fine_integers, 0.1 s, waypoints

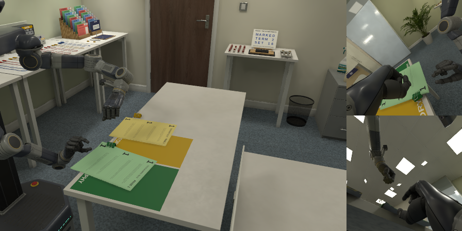R 479 32 762, 99 -3 14, -14 -12 98, 13, tips 15 27 124, 15 67 125, 7 43 75, -10 41 66, -21 39 60. L 571 84 876, 1 -24 -97, -4 97 -24, 0, tips 34 -65 102, 20 -42 63, 6 -40 64, -10 -37 59, -22 -37 54. Base. Camera 1167 -910 1490, -25 86 -45, 96 29 3
47883,3232,76225,12019,10331,13452,1279,1511,2714,12393,1494,6664,12514,671,4323,7451,-985,4058,6573,-2118,3887,5977,57141,8423,87574,-627,31140,-3820,0,3446,-6490,10181,2044,-4229,6338,576,-4019,6444,-1008,-3746,5897,-2230,-3723,5446,0,0,0

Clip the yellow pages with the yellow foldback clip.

47943,3040,76218,11996,10357,13522,1291,1507,2726,12393,1456,6655,12510,665,4334,7473,-988,4065,6572,-2093,3879,5981,57015,8171,87572,-711,31148,-3891,0,3469,-6493,10166,2082,-4148,6338,577,-4032,6446,-1011,-3751,5892,-2204,-3749,5523,56,2702,-2
